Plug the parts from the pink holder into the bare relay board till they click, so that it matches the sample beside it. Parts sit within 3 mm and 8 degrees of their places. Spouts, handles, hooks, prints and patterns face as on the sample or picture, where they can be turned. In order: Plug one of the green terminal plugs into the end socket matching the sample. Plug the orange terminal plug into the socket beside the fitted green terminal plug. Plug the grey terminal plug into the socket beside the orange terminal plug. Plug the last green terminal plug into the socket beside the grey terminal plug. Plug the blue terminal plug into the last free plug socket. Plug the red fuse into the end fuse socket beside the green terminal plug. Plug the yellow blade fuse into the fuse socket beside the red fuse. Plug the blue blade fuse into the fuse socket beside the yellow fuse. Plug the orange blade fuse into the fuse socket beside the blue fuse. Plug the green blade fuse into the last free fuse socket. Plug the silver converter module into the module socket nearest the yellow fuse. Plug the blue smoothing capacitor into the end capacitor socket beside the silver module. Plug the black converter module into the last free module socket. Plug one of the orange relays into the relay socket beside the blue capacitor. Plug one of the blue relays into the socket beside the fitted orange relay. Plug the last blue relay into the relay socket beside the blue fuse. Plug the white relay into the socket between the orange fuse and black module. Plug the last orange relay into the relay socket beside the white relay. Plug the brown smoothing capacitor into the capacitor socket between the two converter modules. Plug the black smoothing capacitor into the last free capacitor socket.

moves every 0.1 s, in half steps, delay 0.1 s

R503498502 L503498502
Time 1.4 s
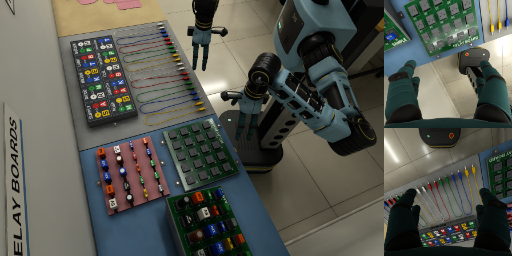C558 R524668438500600500501500400112t519434631i519566631m481566631r481434631e553623508 L557662360500600500499500600112t519566631i519434631m481434631r481566631e623633332

R502496501 L503494502
R502486501e501490496 L502486501e498488499
R502474504e501474498 L501474503e498472499
R502458504e501462498 L501458503e497460501
R502446504e502454497 L502446504e496456499
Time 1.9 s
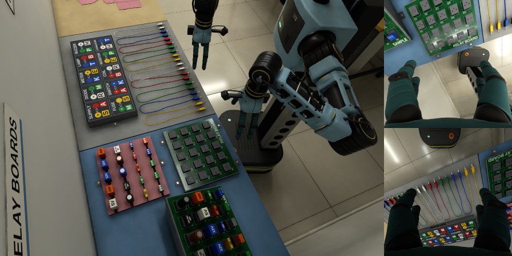C558 R523666437500600500501500400112t519434631i519566631m481566631r481434631e553621508 L557660360500600500499500600112t519566631i519434631m481434631r481566631e623632332

R503448502e501456496 L503448502e496458499
R503452502e501456496 L503452502e497456501
R503454502e499456497 L502454501e500454500
R502452501e499452497 L502450501e500450500
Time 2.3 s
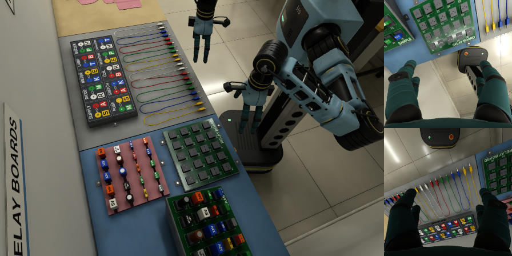C558 R524657438500600500501500400112t519434631i519566631m481566631r481434631e553613508 L557651360500600500499500600112t519566631i519434631m481434631r481566631e622624332

R503446502e499448497 L503444502e500446500
R502446504e499446497 L503444502e500444500
R502442504e501444498 L502442504e498442499
R502444504e501446496 L501444503e497444501
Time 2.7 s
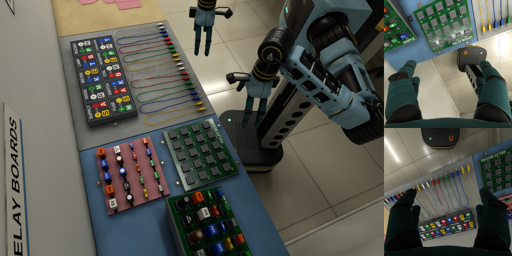C558 R524648438500600500501500400112t519434631i519566631m481566631r481434631e553604508 L557642360500600500499500600112t519566631i519434631m481434631r481566631e622615332

R502448501e501450496 L501448503e498448499
R502450501e501450496 L503448502e500448500
R503448502e499448497 L503448502e500446500
R503444502e501444498 L503444502e500444500
